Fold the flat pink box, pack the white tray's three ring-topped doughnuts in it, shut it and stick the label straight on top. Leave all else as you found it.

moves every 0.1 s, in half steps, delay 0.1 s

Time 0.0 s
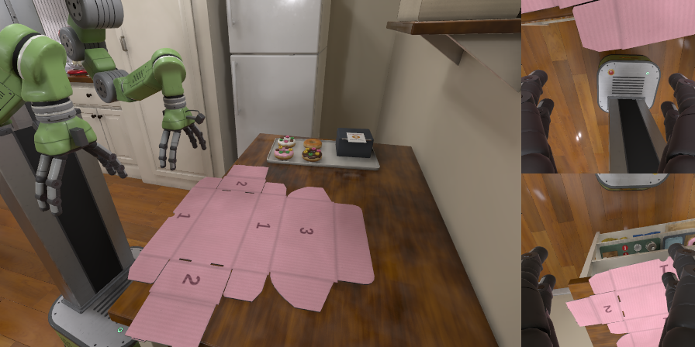C530 R407572367500600500543500591126t518426647i518574647m482574647r482426647e338537386 L438586436500600500458500409126t518574647i518426647m482426647r482574647e377541478

R499500502 L499500502
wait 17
R498500499500500497500 L500498500500496500500t500499500i500501500m500501500r500499500
R502502494498500487500t500506500i500494500m500494500r500506500 L507498498500472500500t500494500i500506500m500506500r500494500
R508506488496500480500t500512500i500489500m500489500r500511500 L514498499499444502500t500488500i500512500m500512500r500488500
R510510485496500483500t500511500i500489500m500489500r500511500e492530503 L518498500499430502500t500489500i500511500m500511500r500488500
R512510484t500509499i500490499m500490499r500510499e503512500 L520498499499426502500t500491500i500511500m500511500r500489500e511508494
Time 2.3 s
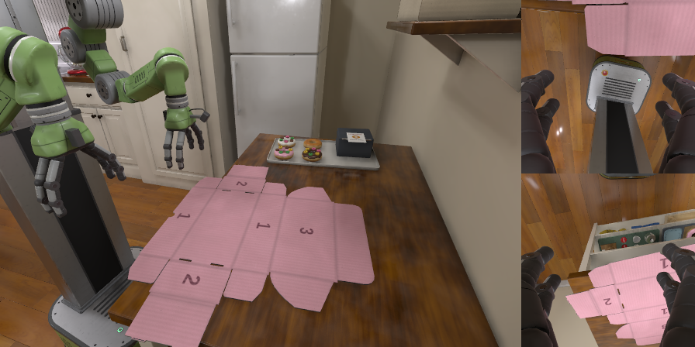C530 R408573365509600498542498591114t518435647i518565647m482565647r482435647e336542386 L440586435499600499482499402114t518565647i518435647m482435647r482565647e378542477

R513508485501500498500t500506500i500489500m500489500r500511500e504500498 L520498499499426502500t500494500i500511500m500511500r500489500e518512489
R513508485t500505500i500489500m500489500r500511500 L520498499499426502500t500495500i500511500m500511500r500489500e518508489
R513510485503500505500t500505500i500488500m500488500r500512500 L520498499499428502500t500495500i500511500m500511500r500489500e515502492
R513508485503500508500t500507500i500489498m500489498r500511498e532494488 L520496501499428502500t500493500i500511497m500511497r500489497e515494492
R513508485505500507500t500508500i500489493m500489493r500511493e529498488 L518498500499428502500t500492500i500511493m500511493r500489493
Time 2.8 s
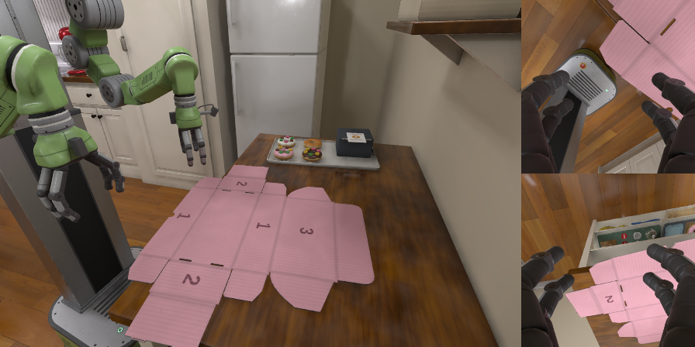C530 R412575361508600500542497591087t518445647i518548647m482548647r482452647e339542386 L446585435499600498546498411087t518555647i518452647m482452647r482548647e382544474

R513510485t500508500i500488487m500488487r500512487 L520498499500428503500t500492500i500512487m500512487r500488487e518500492
R513508485503500505500t500509497i500489486m500489486r500511486 L520496499500428503500t500491497i500511487m500511487r500489487e518498492
R512508484503500508500t500509493i500496493m500496493r500504493 L520496499500426503500t500491493i500504493m500504493r500496493e516496493
R510508485503500505500t500509490i500497496m500497496r500503496 L517500499499428504500t500491490i500503496m500503496r500497496e516502493
R512508486503500500500t500510487 L518498500499428504500t500490487r500499498e516498493
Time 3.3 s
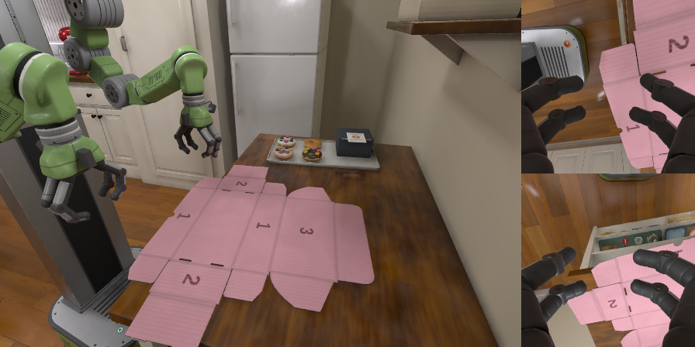C530 R415578357502600504543496590057t518460642i518533632m482533632r482467632e346541383 L451585435498600496591500458056t518540642i518467632m482467632r482532632e387544472

R512508486t500510495i500495498m500495498r500505498 L518496500500428503500t500491495i500504498m500504498r500496498e516498493
R512508484501500498500t500510501i500485494m500485494r500515494 L518496500500426503500t500490501i500515494m500515494r500485494e515496495
R510510485t500497503i500501500m500501500r500499500 L518496500500426503500t500503502i500499500m500499500r500501500e518498492
R513508485501500498500t500498495i500504501m500504501r500496501e512498492 L518498500499428504500t500502495i500496501m500496501r500504501e519498493
R512508486t500498495 L520498499500428506500t500502494e519500493
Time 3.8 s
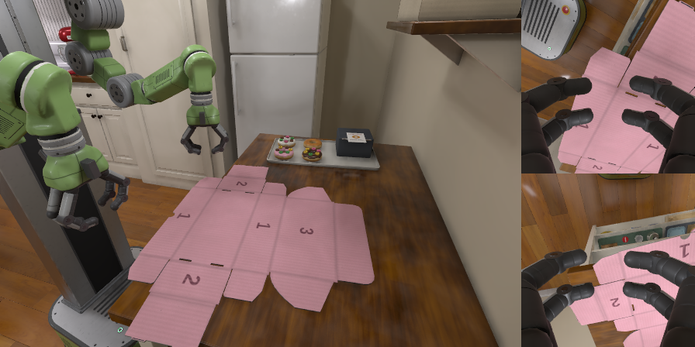C530 R419580353502600505542494590040t518469636i518525629m482525629r482475629e350542380 L457584434497600495598504521040t518531636i518474629m482474629r482525629e391544470

R512508484501500498500 L520496499500426506500e519496493
R510510485501500498500t500500499e508504494 L518498500500426506500e519500493
R512508484501500498500i500501500m500501500r500499500 L518496500500428506500e518502494
R512508486501500498500e510500495 L518498500502428504500e519500493
R512508486501500498500e507498495 L518498500502432504500e518500494
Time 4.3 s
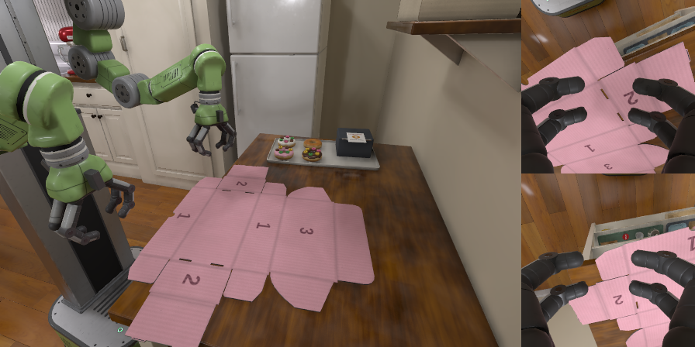C530 R423583349503600507542492590046t518469631i518531630m482531630r482469630e354542378 L463584434496600493559508580046t518531630i518469630m482469630r482530630e397543468

R507504492501500498500 L511498499500456503500
hold
hold
hold
hold
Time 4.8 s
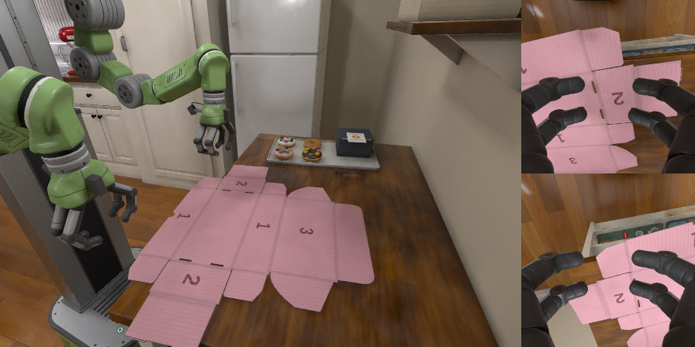C530 R424584348504600508542491590046t518469631i518531630m482531630r482469630e355541377 L464584434496600492542509590046t518531630i518469630m482469630r482530630e398544467

hold
R497500500 L496498502
hold
R496498502
hold
hold
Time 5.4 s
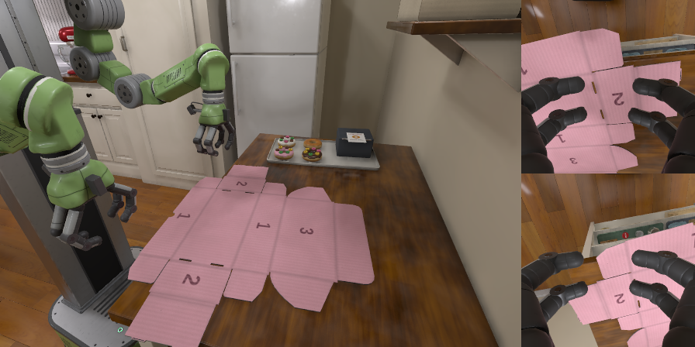C530 R423584348504600508542491590046t518469631i518531630m482531630r482469630e355541377 L464584434496600492543509590046t518531630i518469630m482469630r482530630e398544468

B500499501
B501492511
B503478528
B505464546
B507454557
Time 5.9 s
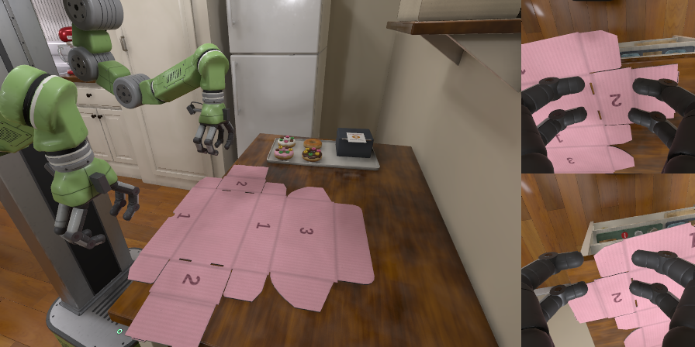C530 R426583348503600507539492592046t518469631i518531630m482531630r482469630e356541374 L463584436496600492540509591046t518531630i518469630m482469630r482530630e396543466

B507452560
B506457554
B504469540
B503484520
hold
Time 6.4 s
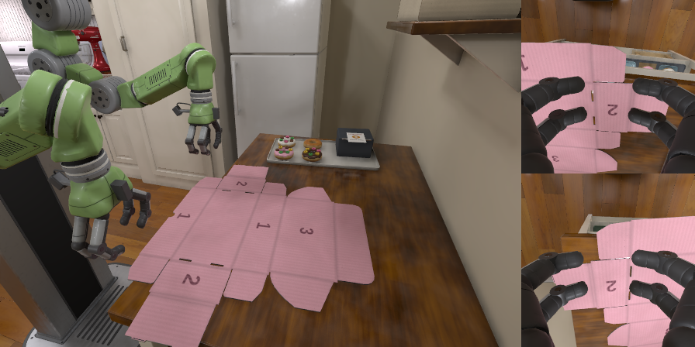C530 R435584342502600509521491597046t518469631i518531630m482531630r482469630e362541357 L456583434498600492522508597046t518531630i518469630m482469630r482530630e385544455

hold
hold
hold
hold
hold
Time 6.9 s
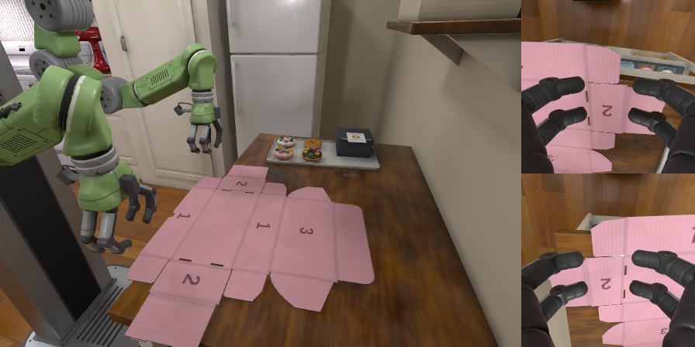C530 R436584344502600508521492597046t518469631i518531630m482531630r482469630e363541356 L456584437498600491521509597046t518531630i518469630m482469630r482530630e384543454

hold
hold
hold
R497502503 L497502503
R497514500e501514498 L497514500e501514498
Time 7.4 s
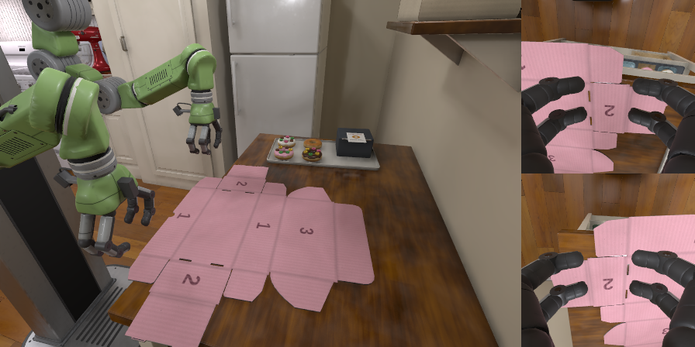C530 R436584343502600508521491597046t518469631i518531630m482531630r482469630e363541356 L456584436498600492521509597046t518531630i518469630m482469630r482530630e384543454

R498530499e501530498 L498530499e501530498
R498540499e503542500 L498540499e503542500
R500538500e503542500 L500538500e503542500
R499526502e501530498 L499528502e501532498
hold
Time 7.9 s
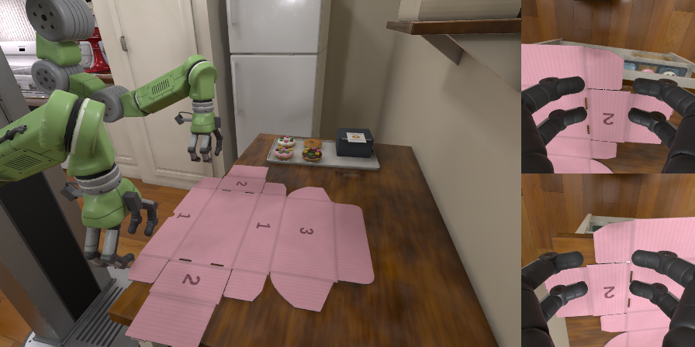C530 R436592343502600508521491597046t518469631i518531630m482531630r482469630e363549356 L456592436498600492521509597046t518531630i518469630m482469630r482530630e384551454

R497502500
hold
hold
hold
R500532500 L501532498
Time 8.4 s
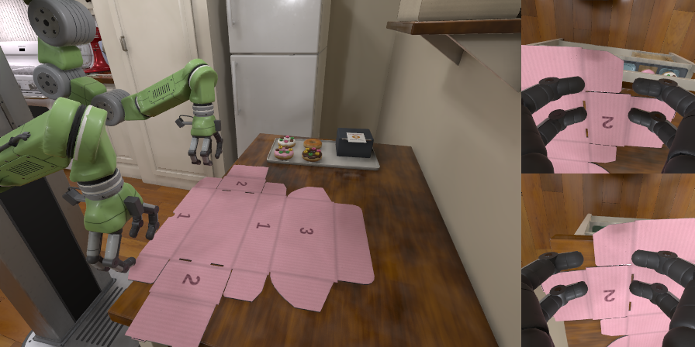C530 R436593343502600508521491597046t518469631i518531630m482531630r482469630e363550356 L456593436498600492521509597046t518531630i518469630m482469630r482530630e384553454

R502562501 L503564500
R502574501 L504574498
R503562500 L504562498
R502548501 L498548499
R499532504 L497532497
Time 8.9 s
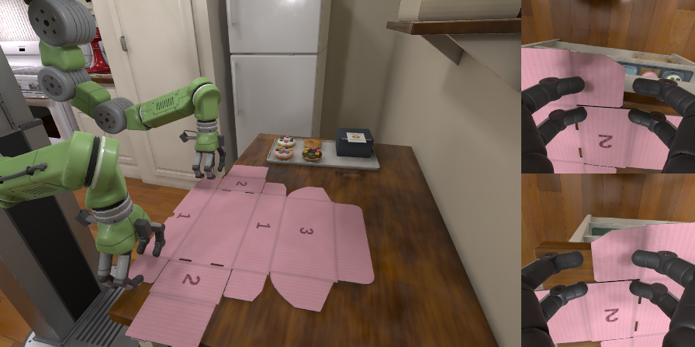C530 R437606343501600508521491597046t518469631i518531630m482531630r482469630e362557356 L457606436498600492521509597046t518531630i518469630m482469630r482530630e384560454

R499518510 L494518492
R501506514 L496506486
R500502518 L493502484
R503500518 L494500482r500501501
R503490515r500501501 L495488485r500500501
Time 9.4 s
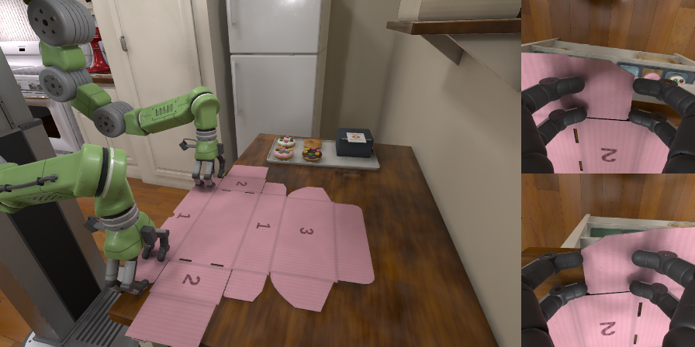C530 R437611345502600508521492598047t518468631i518531630m482531630r482468630e362559357 L457611434499600492521508597046t518532631i518469630m482469630r482531630e383562454

R501476514t500504500 L496476486r500498501
R501464517t500506499r500505500 L495466485t500494499r500496500
R502458523i500497500m500497500 L493458478t500494499i500501500m500501500r500495500
R502458531t500509497i500494498m500494498r500511497 L489458470t500492498i500504499m500504499r500491498
R505462541t500512496i500491497m500491497r500514495 L487462460t500489497i500507498m500507498r500487497
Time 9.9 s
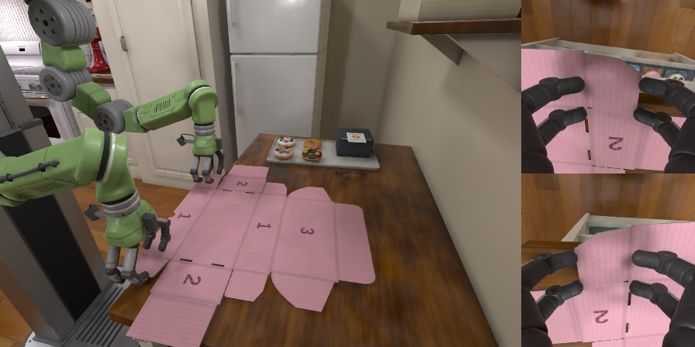C530 R438604348502600507521492598052t518462633i518530630m482530630r482463632e363557357 L456604431499600492521508597053t518538633i518469630m482469630r482537632e384560453

R507470551t500509498i500497499m500497499r500511497 L485470450t500490497i500505498m500505498r500488497
R509482560r500509499 L484482442t500491498
R511502564t500506500i500501501m500501501r500507500 L484500436r500492500
R512516563506500502500t500502501i500502500m500502500r500503501 L484516436496500505500t500496501i500499501m500499501r500495501
R510532556509500502500i500502501m500502501r500499503 L486532443493500505500t500501502i500498501m500498501r500500502
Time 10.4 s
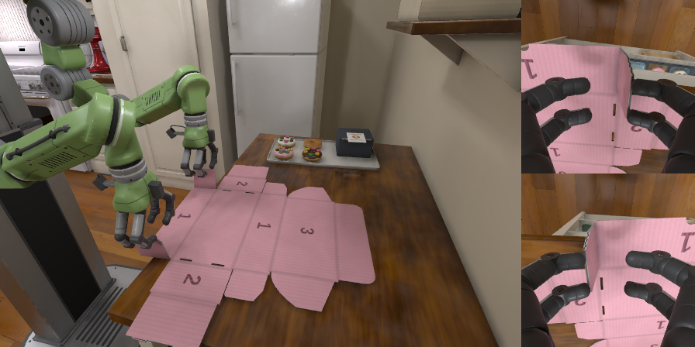C530 R441595359503600507521493598036t518473628i518525629m482525629r482474627e365554359 L454595420500600493521507597037t518528628i518475628m482475628r482527627e386556450

R506540548510500501500t500496503i500503501m500503501r500495504 L488542453490500505500i500497501m500497501r500504503
R504542535514500499500t500498503i500499501m500499501r500497504 L490540465486500504500t500503502i500496501m500496501r500507504
R502532525515500495500t500496501i500504501m500504501r500494502 L491530477485500503500t500503501i500495501m500495501r500507503
R500526516514500496500r500494502 L490526487485500503500
R499512510510500498500r500493501 L495512493r500505502
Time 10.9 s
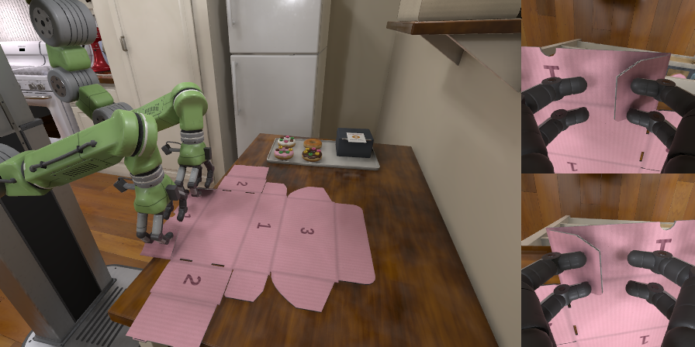C530 R443604370503599515521485597040t518471630i518527630m482527630r482473630e366559361 L451604408496599485521515597043t518530630i518471630m482471630r482530630e385562448

R503470500494500500500 L504470498504500498500r500503501
R508430488482500503500i500501500m500501500 L513428506520500496500
R521418463482500503500 L534418524517500496500
R534436439t500501500r500502500 L556438543510500498500r500498499
R550468424e555460479 L576468550r500497499
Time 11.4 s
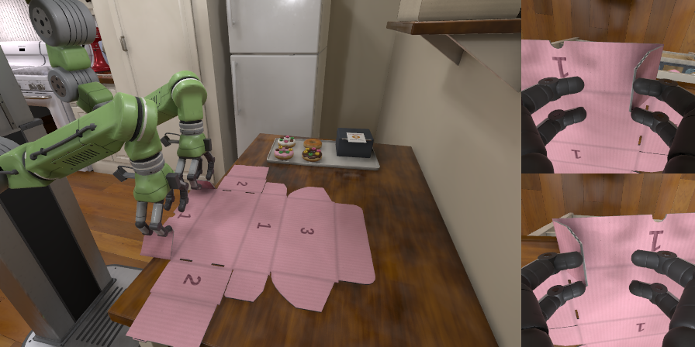C530 R445595368503599510520490597046t518468630i518531630m482531630r482466631e370554361 L454595409498599490521510597046t518531631i518469630m482469630r482534632e389557446

R562494422499500502500 L587494546
R569510422 L594510544
R570516425 L595516542
R570520428 L595518537
R571524432 L592524531
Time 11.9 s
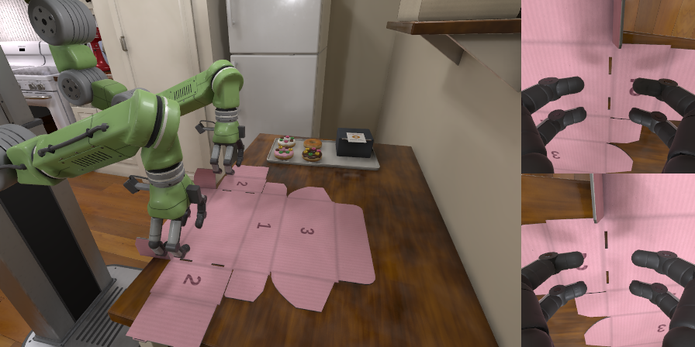C530 R461593348501600509521491597046t518469630i518531630m482531630r482468631e386547354 L477593421497600492521509597046t518531631i518469630m482469630r482531631e406550446

R576532442 L591534520
R580542453 L590544509
R580550466 L588550499
R573554473 L578554496
R546550487 L548548494
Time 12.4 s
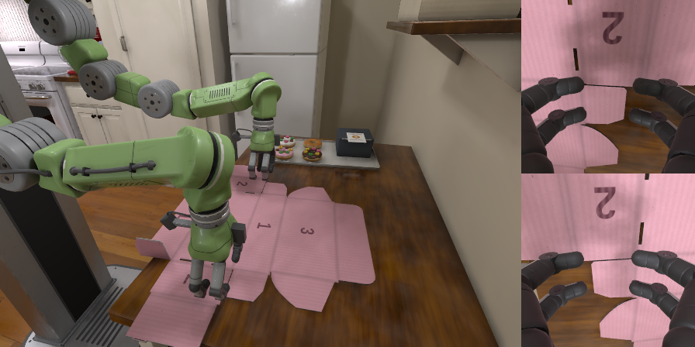C530 R481602334500600509520491597046t518469630i518531630m482531630r482468631e405541346 L501603426497600492521509597046t518531631i518469630m482469630r482531631e427544445

R517540499 L516540493
R501522511 L496522489
R498506517 L492506485
R501504520 L492504482t500498500i500503500m500503500r500497500
R503500518r500501500 L494502482t500496499i500506499m500506499r500494499
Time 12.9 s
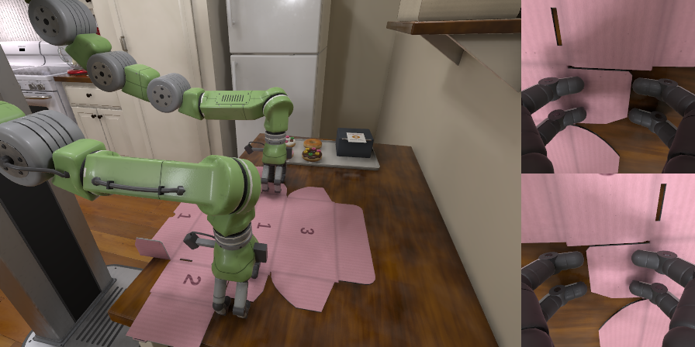C530 R488611334502600508521491597046t518469630i518531630m482531630r482469630e411539346 L507611424498600492521508597046t518531630i518469630m482469630r482531630e433540444

R501490517 L495490485i500507498m500507498r500492498
R501478517r500502500 L493478484
R501464520t500506499r500505500 L491464479r500492498
R501456527t500508498r500507499 L489456472t500496499i500499501m500499501r500494499
R503456537t500510497r500509498 L487456465i500498501m500498501r500494499
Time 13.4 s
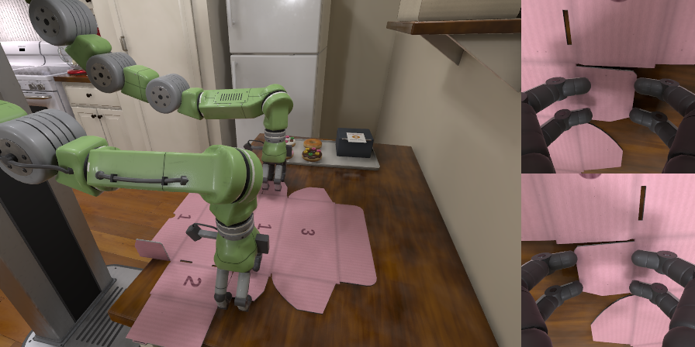C530 R489607336502600508521492598053t518462632i518531630m482531630r482463632e411538347 L507607421499600492521508598041t518533631i518476628m482476628r482532631e432540443

R503462545t500512497r500511497 L486464459t500495499i500497501m500497501r500494499
R506472555t500513497r500511497 L483474449t500496499
R508486562t500512497r500510498 L483484443i500498501m500498501
R509504566t500509499r500507500 L481502439i500498501m500498501r500496500
R509518563t500504501 L481516436i500497501m500497501r500499501
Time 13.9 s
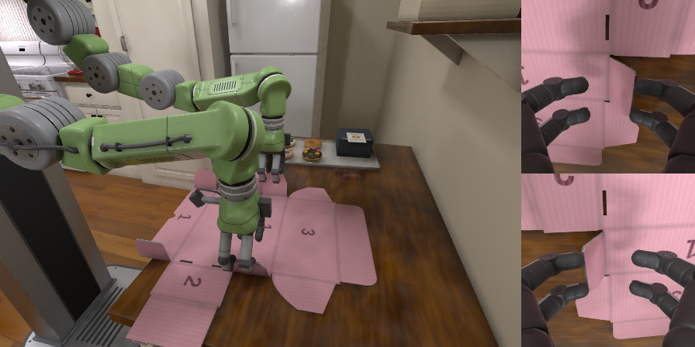C530 R491595345503600507520493598042t518472628i518531630m482531630r482473628e413535351 L505596412500600493521507597043t518532629i518473630m482473630r482531629e432537438

R509530557507502501500t500500502r500498503 L480534438493500505500
R506538548511502499500t500497503r500494504 L483546449490500505500
R506540536513500498500t500495503r500493503 L486552467488500505500
R503532527514500496500t500495502r500494501 L494534476483500501500t500502501i500499500m500499500r500504502
R497526519512500495500t500495502 L490526487485500503500
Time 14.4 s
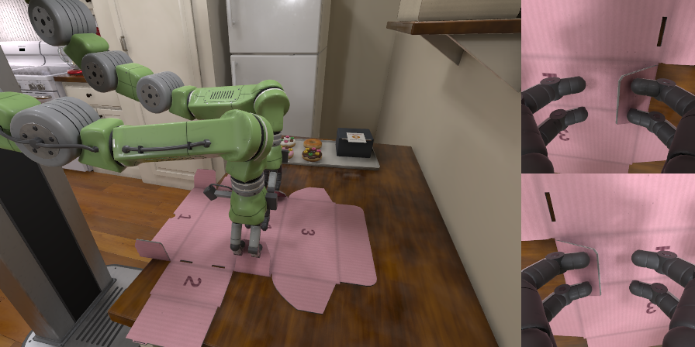C530 R493602358502599513521487597040t518474630i518531630m482531630r482473630e414536356 L502602398497599488521512597043t518529630i518470631m482470631r482529630e431538433

R495510509508500497500 L490510494i500499500m500499500
R492466501494500500500t500497500 L486464498505500497500r500502501
R487424491482500503500 L476422500520500496500
R473416467482500503500 L446420501521500497500
R457432442 L412450504514500499500r500499500
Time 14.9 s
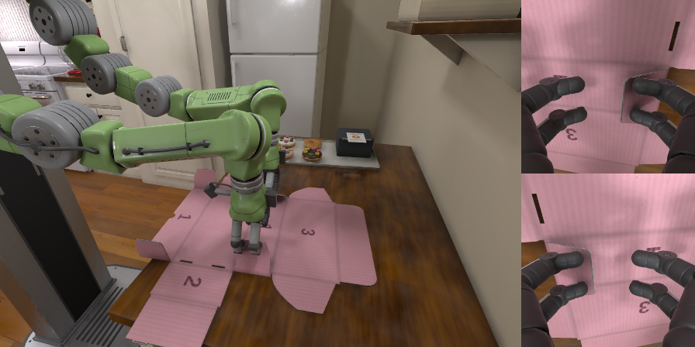C530 R493599360503599513521487597046t518469631i518531630m482531630r482469630e413537357 L500599397497599488521513597045t518531630i518469631m482469631r482532631e428540433

R443462422 L393496508513500500500
R435488416499500502500t500501500 L396532511515500505500
R431506414 L427570508512500505500
R433510416 L459594505507500504500
R433512416 L483592504
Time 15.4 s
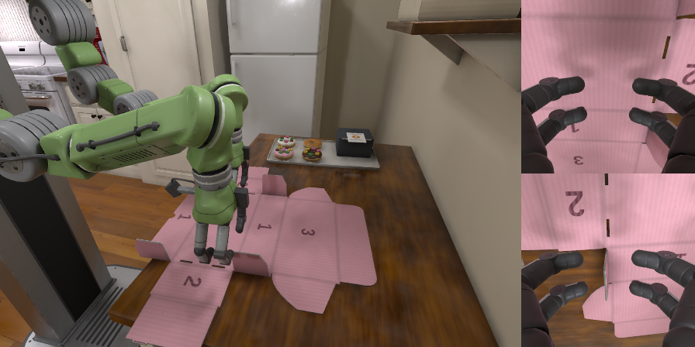C530 R479590342503600509521491597046t518469631i518531630m482531630r482469630e402541350 L478599399498600499521502598045t518531630i518469631m482469631r482532631e411551434

R433514416 L493568502
R434524420 L496534502
R439540424
R450562433 Lt500500501m500498502
R460570445 L493528505i500499502m500498503r500500503
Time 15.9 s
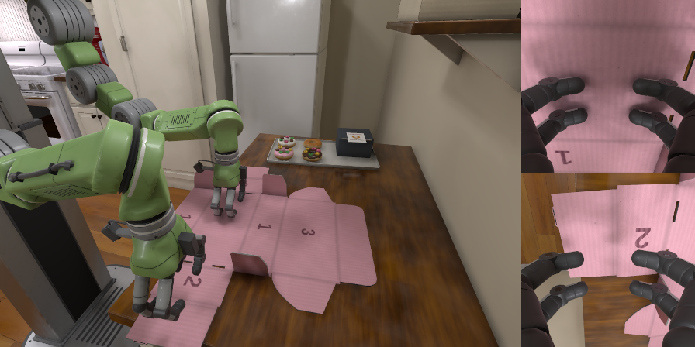C530 R462596321503600509521491597046t518469631i518531630m482531630r482469630e390547343 L476611399499600500520500598045t518531629i518470629m482470629r482531629e410555434

R478548470 Lt500500502
R494518489 Lm500497504r500500504
Li500498503
Lt500500502r500500504
Lt500500502m500496504r500501504
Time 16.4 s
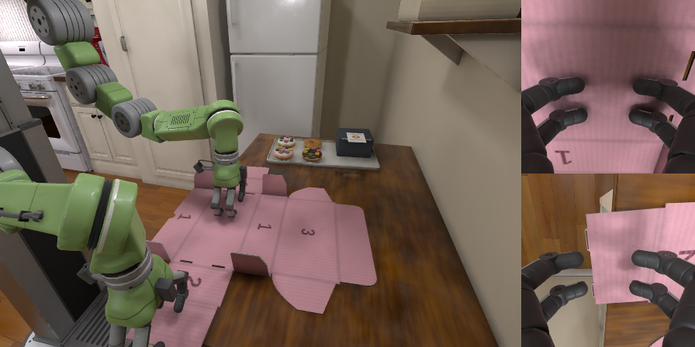C530 R456606313502600509521491597046t518469631i518531630m482531630r482469630e387551341 L476611399499600500520500598045t518531630i518470630m482470629r482531629e410555434

Lr500501505
R504500501 Li500498503m500496504
R507502501 Lt500501502
Lm500495504
Lr500502505
hold
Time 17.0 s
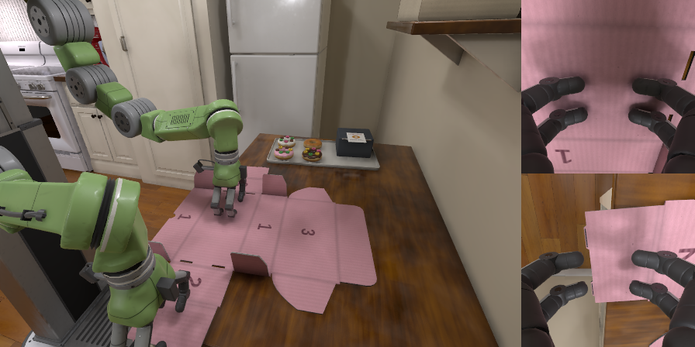C530 R457606313502600508521491597046t518469631i518531630m482531630r482469630e387551341 L476610399499600500520500598045t518531631i518470630m482470630r482530630e409555434

hold
R507520498 Lm500494504
R511536499 Li500497503r500503505
R510532506
R507512514 Lt500502501i500497502
R506502518 Lm500493503
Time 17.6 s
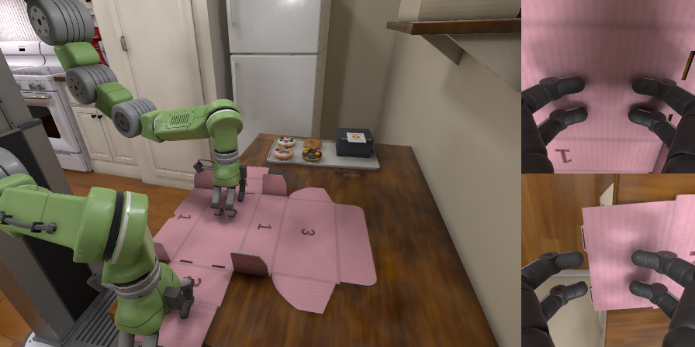C530 R458611313502600509521491597046t518469631i518531630m482531630r482469630e388553340 L476610399499600500520500598045t518530631i518470631m482470630r482530630e409556434

R506498518503500500500 Lm500493504
R504488514515500497500 Lr500504505
R504476511531500495500 Li500496502m500492504
R505458510538500493500t500505498r500504499
R504444514539500491500t500507498r500505499 Lm500491504
